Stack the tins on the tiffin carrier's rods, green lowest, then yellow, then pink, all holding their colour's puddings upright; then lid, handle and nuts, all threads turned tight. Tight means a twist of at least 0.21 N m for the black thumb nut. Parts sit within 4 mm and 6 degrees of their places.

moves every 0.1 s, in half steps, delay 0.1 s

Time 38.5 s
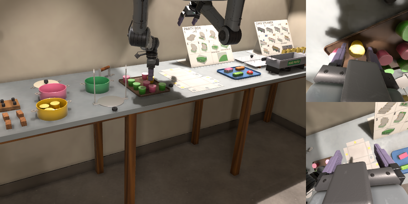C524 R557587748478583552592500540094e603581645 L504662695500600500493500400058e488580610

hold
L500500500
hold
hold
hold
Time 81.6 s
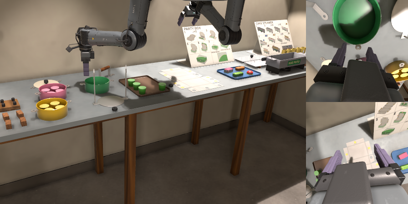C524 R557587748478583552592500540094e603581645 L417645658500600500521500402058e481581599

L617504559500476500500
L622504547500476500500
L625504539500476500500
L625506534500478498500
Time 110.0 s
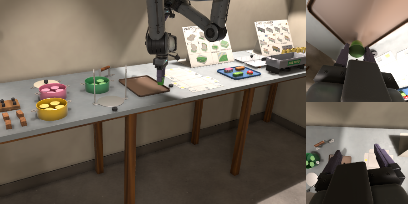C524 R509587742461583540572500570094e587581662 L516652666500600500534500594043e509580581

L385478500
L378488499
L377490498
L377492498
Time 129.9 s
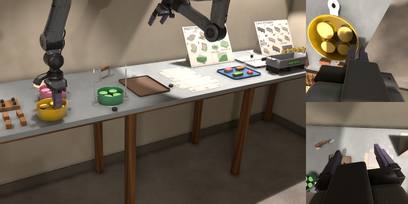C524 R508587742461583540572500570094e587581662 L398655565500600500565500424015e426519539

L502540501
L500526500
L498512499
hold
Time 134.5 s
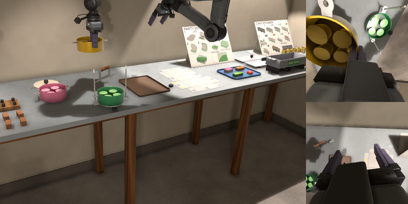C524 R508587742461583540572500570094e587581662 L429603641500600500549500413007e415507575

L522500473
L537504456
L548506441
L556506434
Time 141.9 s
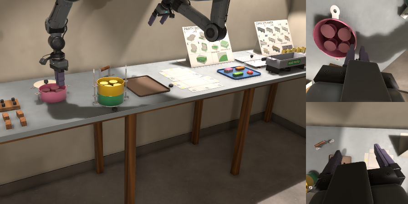C524 R508587742461583540572500570094e587581662 L387648615501600500570500428017e420526573

hold
hold
hold
L500514500
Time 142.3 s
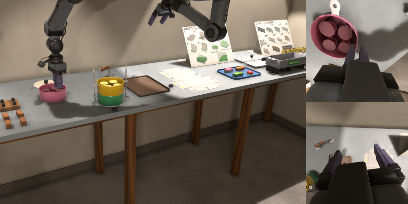C524 R508587742461583540572500570094e587581662 L386650615500600500570500429017e420528575

L500530500
L504544502
L501550503
L500542500
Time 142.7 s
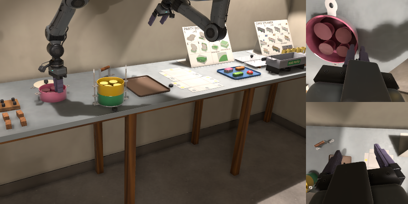C524 R508587742461583540572500570094e587581662 L386658615500600500570499429017e422532579

L500526500
L500512500
hold
hold
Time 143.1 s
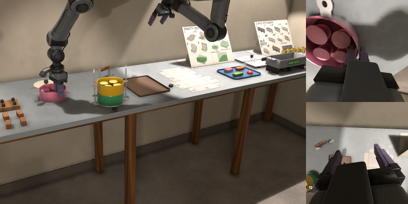C524 R508587742461583540572500570094e587581662 L386663615500600500570499429017e426538583

L498498499502498501483
hold
L500500500500500500500
hold
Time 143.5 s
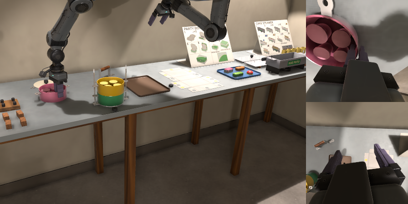C524 R508588742461583540572500570094e587581662 L386662615500600500571500429008e425537582

hold
hold
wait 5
L500488500
L504472502
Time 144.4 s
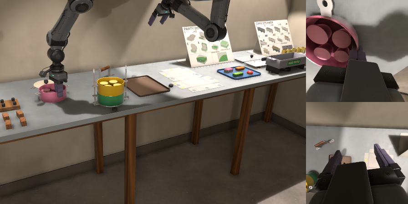C524 R508588742461583540572500570094e587581662 L386662615500600500570500429006e425538583

L511452510
L524434518500502500500
L540424528500506500500e475444459
L551422533502508501500e478446463
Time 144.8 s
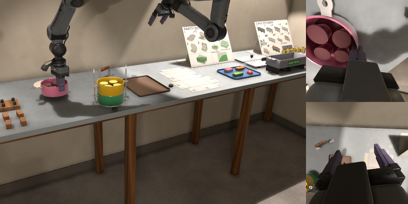C524 R508587742461583540572500570094e587581662 L390653617500600499570499429006e421530576

L557422534502510501500e484454468
L557422534501512498500e488460479
L558422537501512498500e491464487
L558422537500512500500e493468492
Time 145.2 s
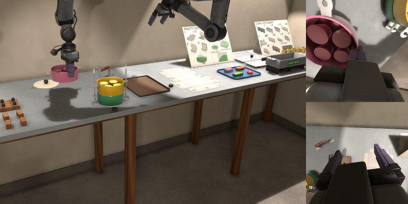C524 R508587742461583540572500570094e587581662 L402636624500600500564500423006e418519569

L558422537500512500500e493470501
L558424537502510501500e493472505
L558424537502510501500
L556428536501512498500
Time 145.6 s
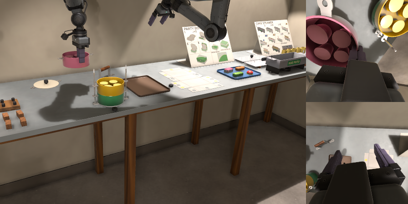C524 R508588742461583540572500570094e587581662 L415619632500600500558500418006e416513569

L549438532501510498500
L540450528500508500500
L531468519500506500500
L522480515502504501500
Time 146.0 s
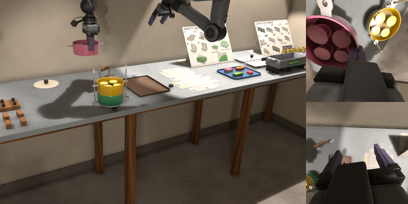C524 R508587742461583540572500570094e587581662 L425605639500600499551499414006e415508573

L510490507
hold
hold
hold
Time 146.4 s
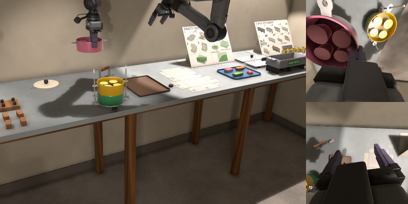C524 R508587742461583540572500570094e587581662 L428603641500600500550500413006e415508574

hold
L510500489
L523502476502502501500
L537504456
L548504441
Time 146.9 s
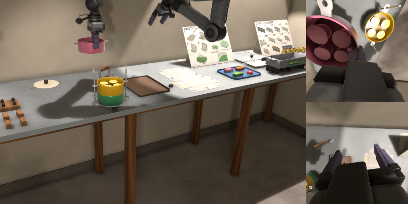C524 R508587742461583540572500570094e587581662 L432603637500600500549500413006e415508572

L556506434e505498453
L559508433
L558508435503502499500
L557510432
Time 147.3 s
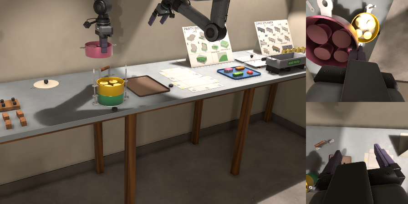C524 R508587742461583540572500570094e587581662 L444605623500600500549500413006e416509562

L557514432
L555520436
L544534450
L526552468
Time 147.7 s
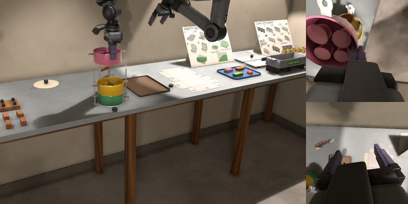C524 R508588742461583540572500570094e587581662 L457609608500600501548500412006e419511552

L511556486
L504552495e504518511
L500538500e502512514
L497524501e504508506
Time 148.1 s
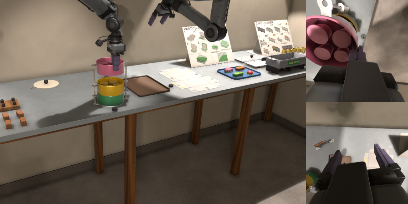C524 R508588742461583540572500570094e587581662 L460622605500600500548500412006e420517551

L497510501e504504497
Le502502496
hold
hold
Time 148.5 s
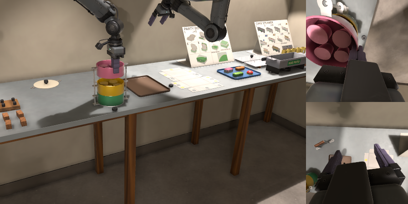C524 R508588742461583540572500570094e587581662 L459624605500600500548500412006e420518552

hold
L500498500
L500500500
L502504501
L501508503
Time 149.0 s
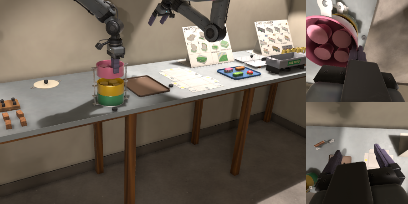C524 R508587742461583540572500570094e587582662 L459624605500600500548500412006e420518552

L499510502
L498510499
L500508500
L500508500
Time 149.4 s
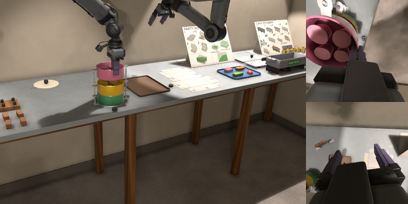C524 R508587742461583540572500570094e587582662 L459627605500600500548500412006e420519553

L500510500
L500510500
L499508502
L499508502
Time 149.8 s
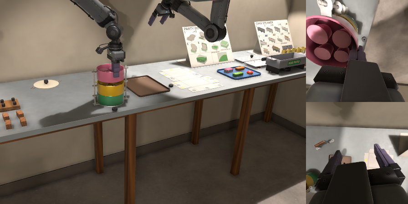C524 R508588742461583540572500570094e587582662 L460630605500600500548500412006e421521553

L500508500
L500506500
hold
hold
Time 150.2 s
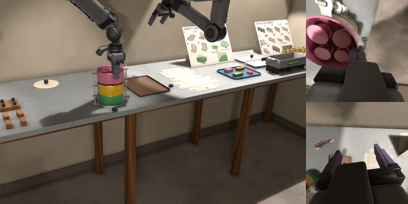C524 R508587742461583540572500570094e587582662 L460632605500600500548500412006e421522554

hold
L500504500
L500512500
L500512500
L499508502499500502510
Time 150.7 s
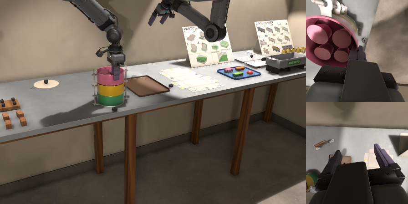C524 R508588742461583540572500570094e587582662 L460633605500600500548500412006e421522554

L497504501499500502509
hold
hold
hold
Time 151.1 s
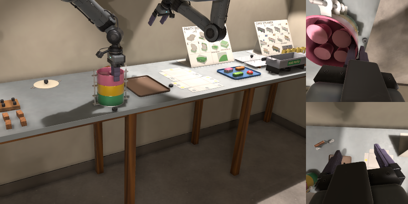C524 R508587742461583540572500570094e587582662 L459634605500600500548500412015e421523555

hold
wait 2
L500482500502500501500
L499458502505500504500
L496430503509496509500
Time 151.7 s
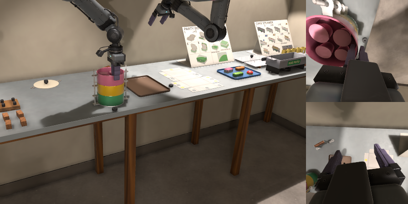C524 R508587742461583540572500570094e587582662 L459631605499600501548501412015e421522554

L493408510513486511500
L484402528516460508500
L474410550521434508500e489468504
L462440570524416505500e485480531
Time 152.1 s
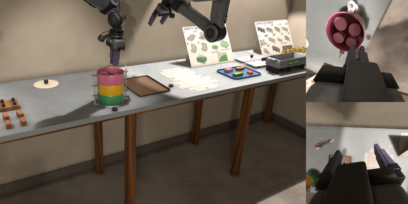C524 R508588742461583540572500570094e587582662 L457612610491599511565514426015e421515547

L456472583527410500500
L458494578529410496500
L465504563529412494500
L478512541525430494500
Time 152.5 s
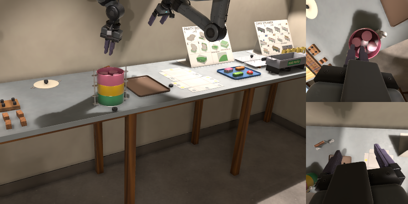C524 R508588742461583540572500570094e587581662 L448606626480596521596523487015e419514554

L489514523518454495500
L495508511509476495500
hold
hold
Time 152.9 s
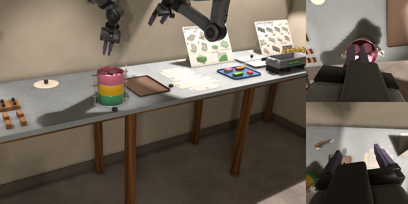C524 R508587742461583540572500570094e587581662 L445608631476594524596519519015e419517556

hold
hold
B500500503
B500500509
B500500517
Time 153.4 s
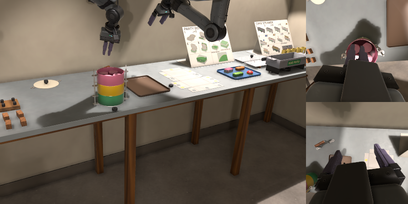C524 R508587742461583540571500570094e587581662 L445608630476594524596519520015e419517556

B500500524
B500500530
B500500536
B500500542
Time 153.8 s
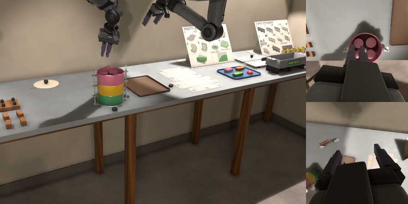C524 R497587738458583537566500575094e583581664 L444608621474594522594519527015e423517547

B500500548
B500500553
B500500558
B500500564
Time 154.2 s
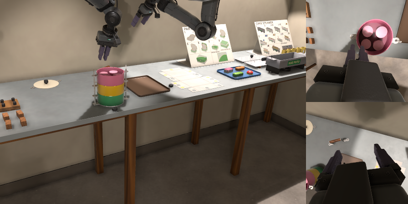C524 R478587729453583530553500585094e575581669 L443608605471594518589519541015e434517529

B500500568
B500500571
B500500574
B500500577
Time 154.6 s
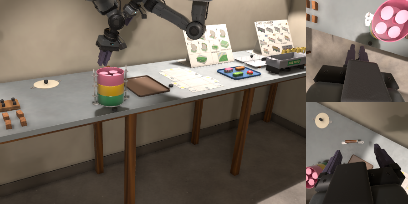C524 R455588710447583519534500594094e563581673 L447608582468594512578519559015e453517507

B500500580
B500500582
B500500582
B500500583
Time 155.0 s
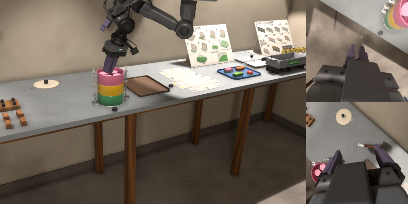C524 R433588684444583506510500600094e547581674 L457608558466594503561519577015e481517486

B500500582
B500500582
B500500581
B500500579
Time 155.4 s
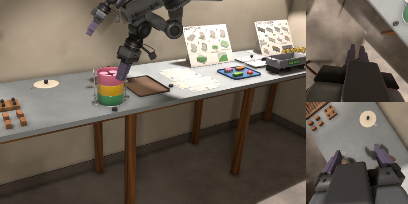C524 R418588652445583491484500599094e531581671 L473608536466594495540519590015e515517472

B500500577
B500500574
B500500571
B500500567
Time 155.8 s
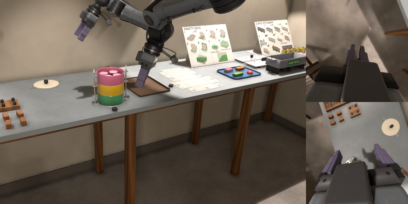C524 R412588619448583479462500592094e517581665 L493608520468594487518519597015e549517468

B500500562
B500500557
B500500553
B500500547
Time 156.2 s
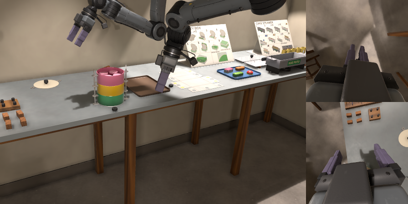C524 R413588593453583469445500584094e507581657 L511608511471594481499519598015e577517470

B500500541
B500500535
B500500529
B500500523
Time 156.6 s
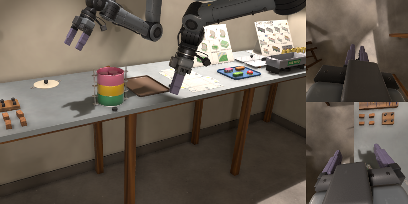C524 R416588577457583464435500576094e502581651 L523608506474594478487519597015e595517475

B500500516
B500500509
hold
hold
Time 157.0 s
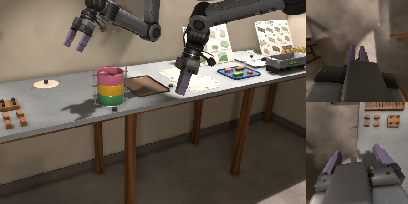C524 R417588571459583462432500573094e500581648 L528608505475594477483519597015e602517478

hold
E493500
E478499
E456499
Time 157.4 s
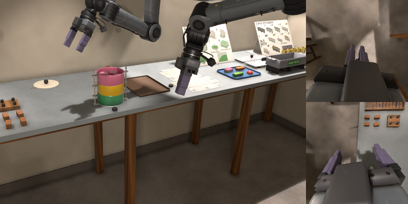C524 R417587571459583462432500573094e500581648 L528608505475594477483519597015e602517478

E433498
E410497
E388497
E368496
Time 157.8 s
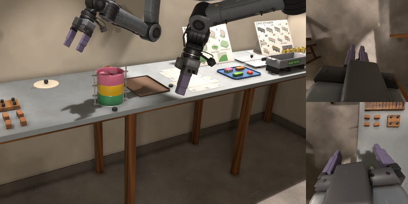C524 R417587571459583462432500573094e500581648 L528608505475594477483519597015e602517478

E352496
E339496
E329495
E323495
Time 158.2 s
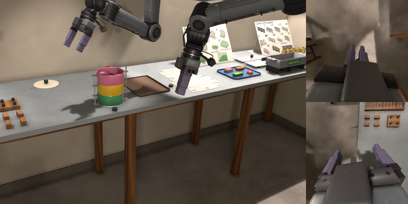C524 R417587571459583462432500573094e500581648 L528608505475594477483519597015e602517478

E320495
E322495
E327495
E336496
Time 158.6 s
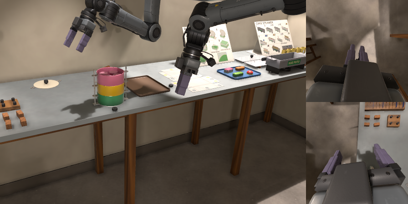C524 R417587571459583462432500573094e500581648 L528608505475594477483519597015e602517478

E349496
E365496
E383497
E405498
